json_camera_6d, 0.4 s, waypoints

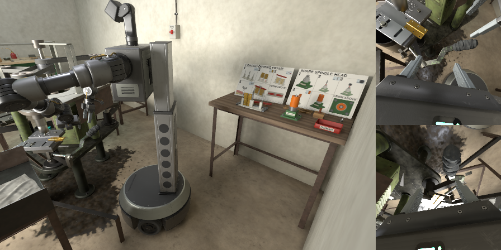R -726 -44 1376, -25 93 25, 69 36 -63, 82. L -723 21 1184, -33 42 85, 87 -21 44, 78. Base. Camera 1330, 0 -90 -44
{"right": {"position": [-0.726, -0.044, 1.376], "rotation": [0.683, -0.016, 0.730, 0.686, 0.357, -0.634], "gripper": 0.082}, "left": {"position": [-0.723, 0.021, 1.184], "rotation": [-0.362, -0.882, 0.301, 0.873, -0.208, 0.441], "gripper": 0.078}, "base": [0.000, 0.000, 0.000]}

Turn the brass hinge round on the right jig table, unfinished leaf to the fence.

{"right": {"position": [-0.783, -0.004, 1.320], "rotation": [0.851, 0.260, 0.457, 0.323, 0.429, -0.844], "gripper": 0.082}, "left": {"position": [-0.655, -0.007, 1.153], "rotation": [-0.145, -0.924, 0.354, 0.980, -0.084, 0.180], "gripper": 0.078}, "base": [0.000, 0.000, 0.000]}
